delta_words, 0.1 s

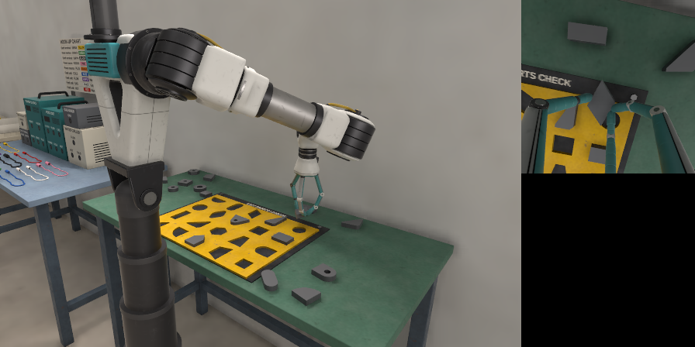R 153 519 1158, -1 100 2, 53 2 -85, 26, tips 0 -38 199, 5 9 195, -5 9 195. Base. Camera 572, 0 31 95, 100 0 0

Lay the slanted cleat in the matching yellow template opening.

R left 80 up 1 away 36 ccw 9 tipleft 1 close 15t500524495i487486493m513486493
